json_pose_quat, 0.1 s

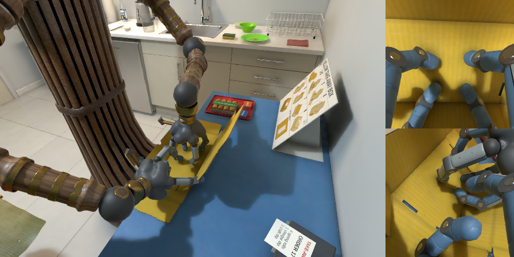R 522 -289 837, 3 89 -45, 100 1 9, 195, tips 0 -134 164, 45 0 179, -24 108 175, 26 0 113. L 534 -181 798, -2 2 -100, -72 69 3, 55, tips 0 41 178, 35 0 176, 0 -33 175, -36 0 176. Base. Camera 802 -721 1408, -33 71 -62, 92 39 -3
{"right": {"position": [0.522, -0.289, 0.837], "rotation": [0.343, -0.581, -0.622, -0.396], "gripper": 0.195, "thumb": [0.000, -0.134, 0.164], "index": [0.045, 0.000, 0.179], "middle": [-0.024, 0.108, 0.175], "ring": [0.026, 0.000, 0.113]}, "left": {"position": [0.534, -0.181, 0.798], "rotation": [0.007, 0.393, -0.919, -0.015], "gripper": 0.055, "thumb": [0.000, 0.041, 0.178], "index": [0.035, 0.000, 0.176], "middle": [0.000, -0.033, 0.175], "ring": [-0.036, 0.000, 0.176]}, "base": [0.000, 0.000, 0.000]}

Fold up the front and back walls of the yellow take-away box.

{"right": {"position": [0.521, -0.285, 0.837], "rotation": [0.345, -0.576, -0.628, -0.394], "thumb": [0.000, -0.128, 0.167], "index": [0.046, 0.000, 0.179], "middle": [-0.018, 0.103, 0.178]}, "left": {"position": [0.533, -0.183, 0.784], "rotation": [0.001, 0.395, -0.919, -0.003], "gripper": 0.060, "thumb": [0.000, 0.040, 0.179], "index": [0.040, 0.000, 0.178], "middle": [0.000, -0.039, 0.178], "ring": [-0.041, 0.000, 0.178]}}
